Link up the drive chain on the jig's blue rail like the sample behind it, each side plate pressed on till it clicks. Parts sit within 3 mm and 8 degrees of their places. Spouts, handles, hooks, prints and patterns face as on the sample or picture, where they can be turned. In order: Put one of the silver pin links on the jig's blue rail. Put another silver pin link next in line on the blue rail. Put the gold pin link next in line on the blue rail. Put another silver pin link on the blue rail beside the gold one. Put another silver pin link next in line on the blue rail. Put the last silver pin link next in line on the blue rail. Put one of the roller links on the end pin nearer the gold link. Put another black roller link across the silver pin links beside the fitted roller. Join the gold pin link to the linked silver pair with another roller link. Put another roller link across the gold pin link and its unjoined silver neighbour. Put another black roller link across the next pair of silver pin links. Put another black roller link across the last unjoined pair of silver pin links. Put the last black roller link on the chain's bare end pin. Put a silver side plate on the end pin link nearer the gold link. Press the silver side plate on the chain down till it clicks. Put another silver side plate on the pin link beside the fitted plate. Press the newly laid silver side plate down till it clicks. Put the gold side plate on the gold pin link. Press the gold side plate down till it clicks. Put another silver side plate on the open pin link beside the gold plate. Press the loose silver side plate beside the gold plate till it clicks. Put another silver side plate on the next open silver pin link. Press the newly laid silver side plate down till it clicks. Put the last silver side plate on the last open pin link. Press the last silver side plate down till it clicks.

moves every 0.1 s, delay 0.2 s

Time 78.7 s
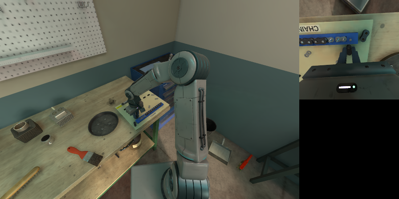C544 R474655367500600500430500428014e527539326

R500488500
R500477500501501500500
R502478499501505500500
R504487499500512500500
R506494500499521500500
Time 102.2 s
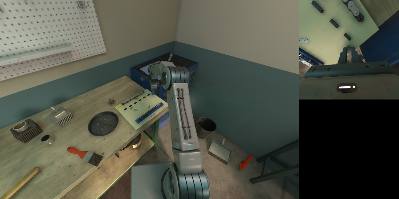C544 R505650427500600500492500600012e524558345

R506493449500475500500e516463467
R505497442500472500500e516464464
R506501442500472500500e513469465
R505504449499476499500e510477471
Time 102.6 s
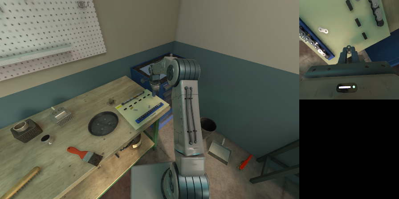C544 R507646409500600501463499593012e529543332

R504504459499480499500
R503503473499487500500
R502502485499493500500
R501501494500497500500
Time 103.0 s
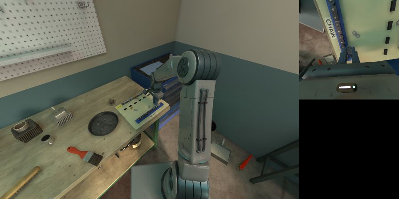C544 R509648389500600500434500575012e533535321

R500501499500499500500
hold
R500500500
hold
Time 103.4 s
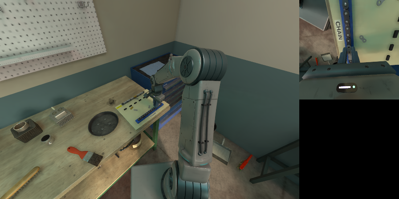C544 R509648387500600500431500573012e533535321

R500502500
R500504500
R500505500
R500504500
R500504500
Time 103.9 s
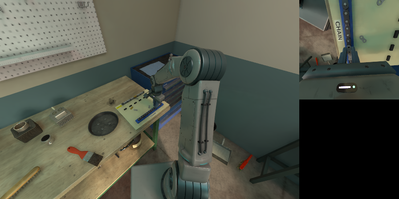C544 R509649386500600500431500573012e533535321

R500503500
R500502500
hold
hold
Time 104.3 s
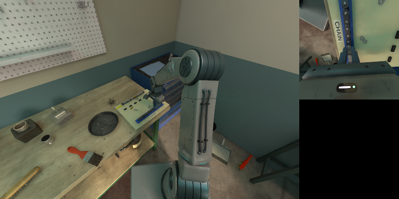C544 R509650387500600500431500573012e533536322

R500501500500500500510
R500501500500500500506
hold
hold
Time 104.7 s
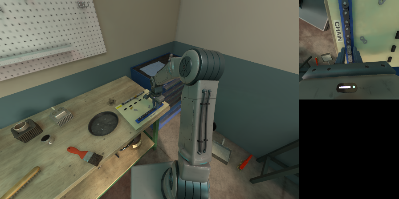C544 R509651386500600500431500573018e533536322

R500498500
R500495500
R500494500
R501496500
R501498500
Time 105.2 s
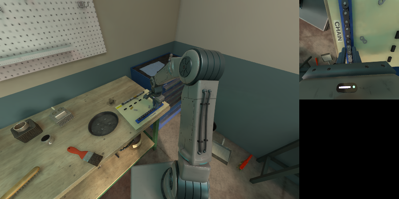C544 R509649386500600500431500573018e533535321

hold
hold
R500500500500500500490
hold
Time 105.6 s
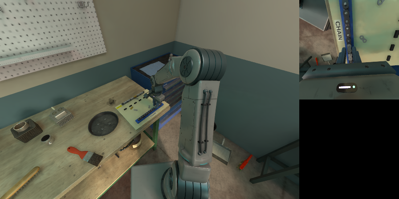C544 R510649386500600500431500573018e533535321

hold
hold
R500501500
R500503500
R500505500
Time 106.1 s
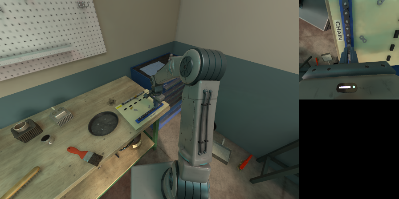C544 R510649387500600500431500573007e533535321

R500508500
R500509500
R500513500
R500517500
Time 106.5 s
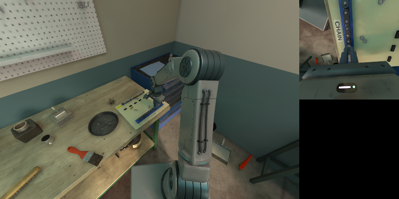C544 R509650387500600501431500573007e533536322

R500519500
R500520500
hold
hold
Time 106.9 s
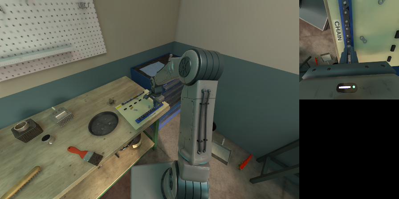C544 R509650388500600501431499573007e532536324

R500512500
R500504499
R500500499
R499497500
R491493500500498500500
